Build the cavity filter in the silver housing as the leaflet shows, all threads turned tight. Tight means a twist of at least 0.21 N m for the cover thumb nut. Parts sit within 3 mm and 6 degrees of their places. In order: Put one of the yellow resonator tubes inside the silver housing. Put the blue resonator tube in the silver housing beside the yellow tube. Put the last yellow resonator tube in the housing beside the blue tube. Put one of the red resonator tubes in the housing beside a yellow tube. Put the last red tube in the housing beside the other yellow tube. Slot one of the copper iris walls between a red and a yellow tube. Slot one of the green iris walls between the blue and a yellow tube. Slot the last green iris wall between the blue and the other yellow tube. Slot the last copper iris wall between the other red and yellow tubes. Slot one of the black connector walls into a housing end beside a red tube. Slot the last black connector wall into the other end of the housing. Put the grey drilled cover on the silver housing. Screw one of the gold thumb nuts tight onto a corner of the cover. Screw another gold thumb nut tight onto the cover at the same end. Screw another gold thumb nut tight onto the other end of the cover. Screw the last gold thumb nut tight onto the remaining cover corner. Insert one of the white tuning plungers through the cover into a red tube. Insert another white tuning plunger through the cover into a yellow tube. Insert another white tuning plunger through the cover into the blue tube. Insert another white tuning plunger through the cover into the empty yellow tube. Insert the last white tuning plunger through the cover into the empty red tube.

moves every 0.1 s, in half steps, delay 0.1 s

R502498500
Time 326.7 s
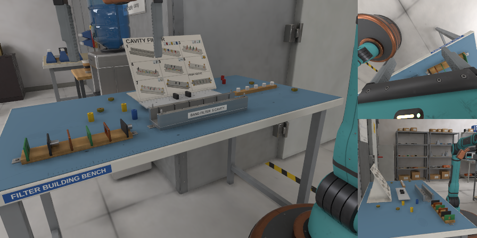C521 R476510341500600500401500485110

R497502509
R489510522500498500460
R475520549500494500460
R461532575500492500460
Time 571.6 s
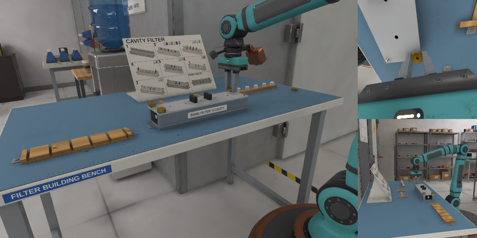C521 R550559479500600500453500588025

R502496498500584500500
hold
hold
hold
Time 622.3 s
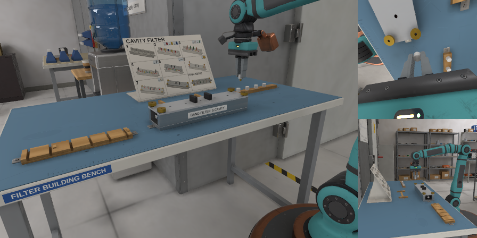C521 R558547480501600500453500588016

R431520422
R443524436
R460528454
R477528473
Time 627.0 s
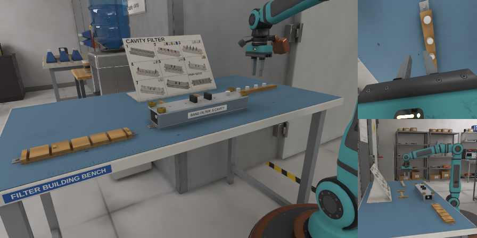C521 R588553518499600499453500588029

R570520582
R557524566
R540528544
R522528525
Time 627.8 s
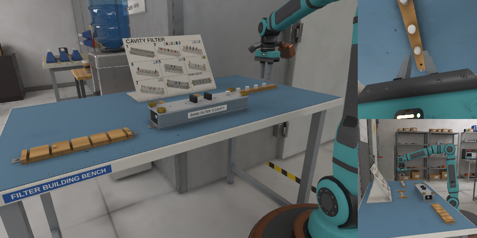C521 R603560537500600499453500588029

hold
hold
R500510498
R498522498
R498532498
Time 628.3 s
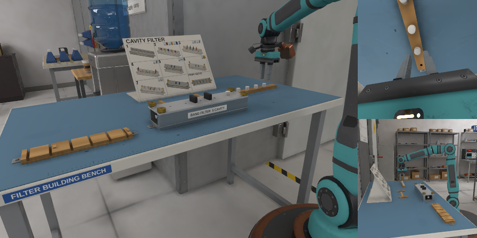C521 R603562537500600500453500588029

R500534498
R500526498
R500518498
R500508498
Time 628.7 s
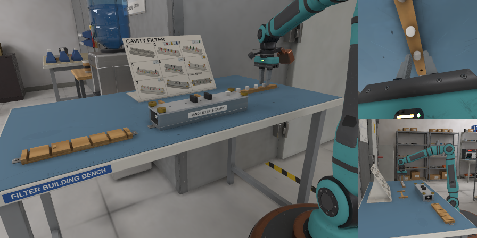C521 R603568537500600500453500588029

hold
hold
R500498498500500500471
hold
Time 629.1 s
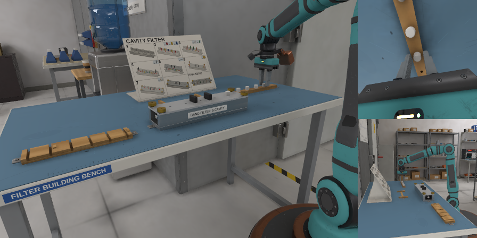C521 R603569536500600500453500588029

hold
hold
R500488498
R500474498
R495448493
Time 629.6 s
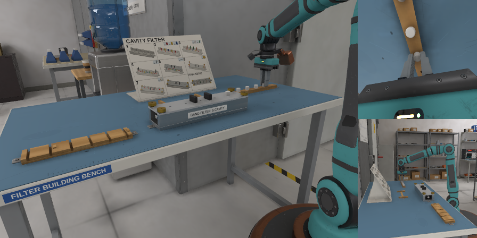C521 R603568536500600499453500588016

R487422484
R472406466
R453410447
R438426429
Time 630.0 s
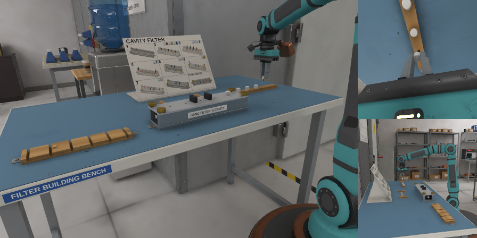C521 R601556534500600500453500588016

R426444419
R421460411
R416474408
R416484406
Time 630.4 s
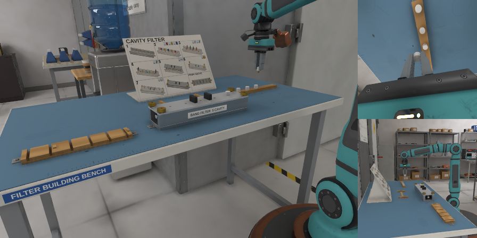C521 R588545521500600500453500588016

R414492406
R414496404
R414502404
R416504404
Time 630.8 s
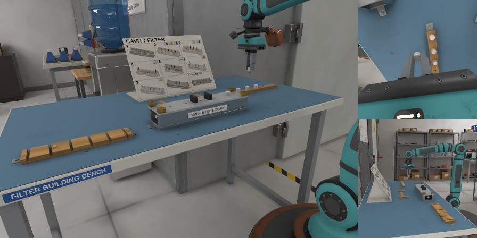C521 R573543504501600500453500588016

R416506406
R414506406
R414508406
R414508404
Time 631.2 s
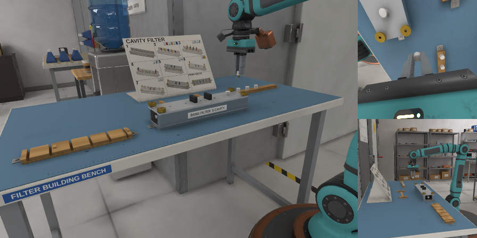C521 R558544487501600500453500588016

R416508404
R416510406
R419514412
R431522424
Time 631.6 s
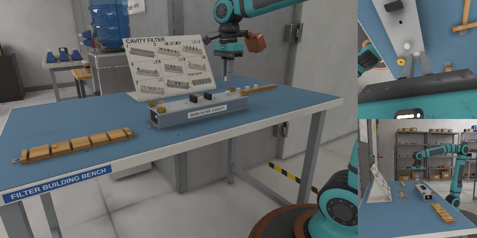C521 R542546470501600500453500588016

R446532440
R465536459
R480534479
R492522491
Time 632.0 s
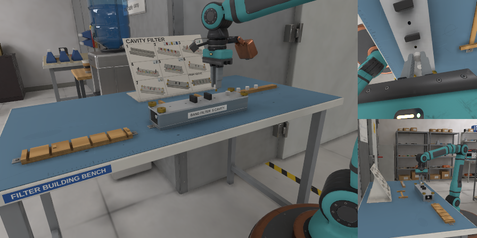C521 R531551459500600500453500588016

R499512496
R502502498
hold
hold
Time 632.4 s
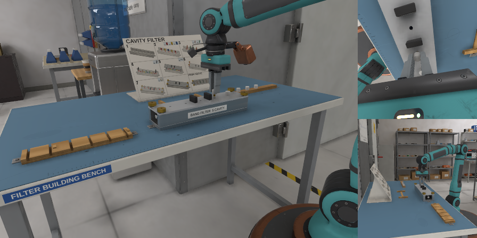C521 R530554458500600500453500588016

hold
R502500498
R502504500
R502508500
R502510500
R500510498
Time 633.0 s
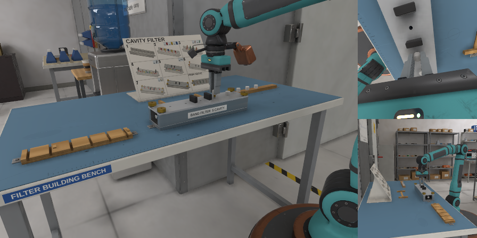C521 R530555458500600499453500588016

R500510498
R502510498
R502510498
hold
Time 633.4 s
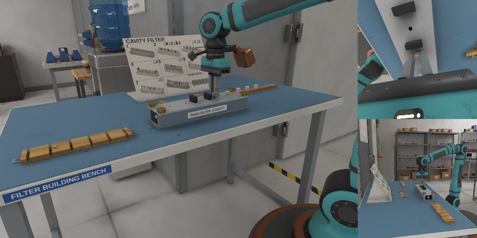C521 R530557458500600499453500588016

R502504498
hold
hold
R502498498
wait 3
R502498500500500500513
hold
